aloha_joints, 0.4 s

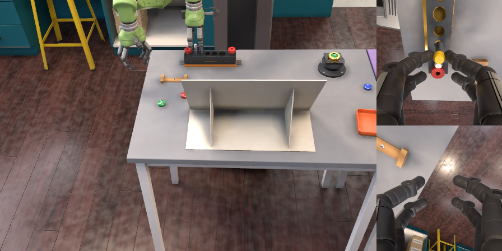R joints 14 4 57 55 114 155 149, 536 -311 960, 0 1 -100, 65 -76 -1, 39, tips 18 -27 147, 18 27 147, -18 27 147, -18 -27 146. L joints -46 -7 70 53 115 154 -11, 387 -115 966, 0 0 -100, 99 15 0, 11, tips 18 13 147, 18 -14 147, -18 -27 147, -18 27 146. Torso joints 746. Base. Camera 1777 244 1961, -67 -20 -71, -23 97 -6
[-0.795, -0.131, 1.224, 0.919, 2.004, 2.689, -0.191, 0.09, 0.018, 0.013, 0.147, 0.018, -0.014, 0.147, -0.018, -0.027, 0.147, -0.018, 0.027, 0.146, 0.246, 0.075, 0.986, 0.953, 1.990, 2.708, 2.608, 0.31, 0.018, -0.027, 0.147, 0.018, 0.027, 0.147, -0.018, 0.027, 0.147, -0.018, -0.027, 0.146, 0.746, 0.000, 0.000, 0.000]

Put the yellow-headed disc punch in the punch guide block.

[-0.796, -0.129, 1.202, 0.932, 2.019, 2.671, -0.174, 0.00, 0.018, 0.007, 0.145, 0.018, -0.004, 0.143, -0.018, -0.027, 0.147, -0.018, 0.028, 0.146, 0.246, 0.077, 0.982, 0.956, 1.991, 2.707, 2.608, 0.30, 0.018, -0.028, 0.147, 0.018, 0.027, 0.147, -0.018, 0.026, 0.147, -0.018, -0.027, 0.146, 0.747, 0.000, 0.000, 0.000]
